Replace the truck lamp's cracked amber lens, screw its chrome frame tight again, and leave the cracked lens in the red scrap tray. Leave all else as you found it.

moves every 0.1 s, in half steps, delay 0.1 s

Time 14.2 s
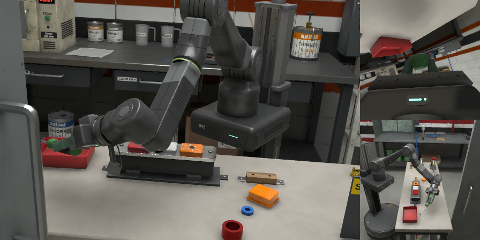C521 R435610478422548539444470423033e518528519

R507460483446538518500
R506460489448540517500
R506460494448540517500
R505458497448540517500
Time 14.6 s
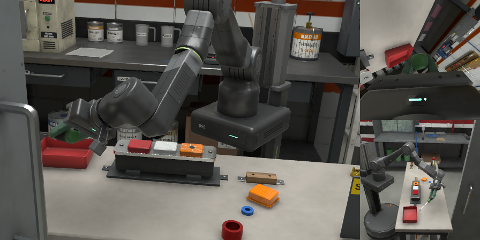C521 R436601474426554540433437462033e520525520

R504456501449542515500
R502456507451544514500
R502456513453546514500
R503458518453546514500
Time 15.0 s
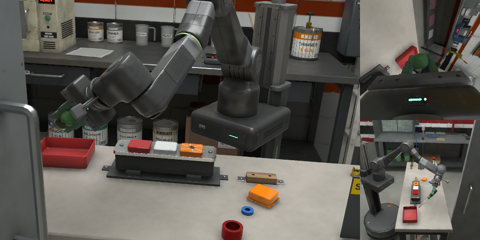C521 R437592474432562540437423511033e521521522

R504460520453548514500
R506460527456550513500
R507462530458552512500
R508464532460554512500
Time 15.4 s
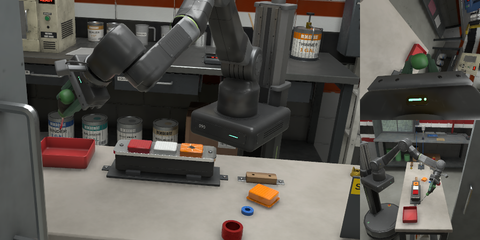C521 R438583478441569541457430557033e521515527

R510468535460554512500
R513470538463556511500
R519472540465558510500
R523476539467558510500
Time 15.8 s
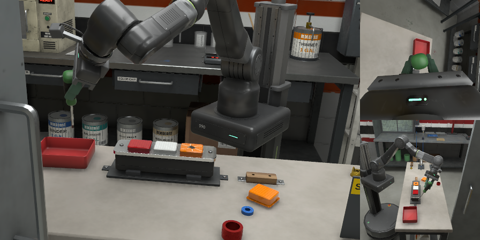C521 R440576485451577541494450586033e521509533

R525478540470560509500
R527482540472562508500
R531484540474562508500
R536486537478562510500
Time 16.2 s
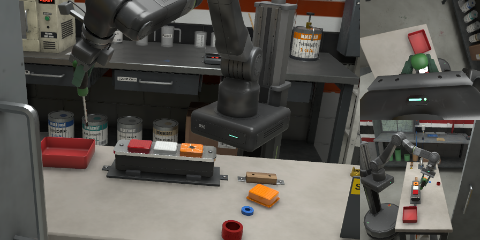C521 R445572493465584541538472588033e522503539

R541488536480564508500
R544490533480566508500
R546490532483566507500
R550494527487566506500
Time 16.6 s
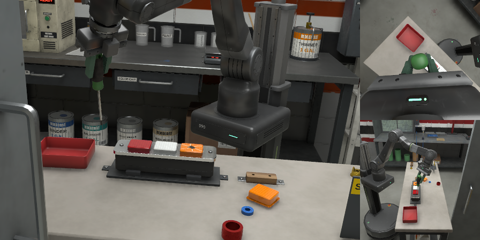C521 R454570501479589541577489563033e524497545

R551500523490566505500
R545520517492562506500
R536538512496556505500
R520546504499538502500
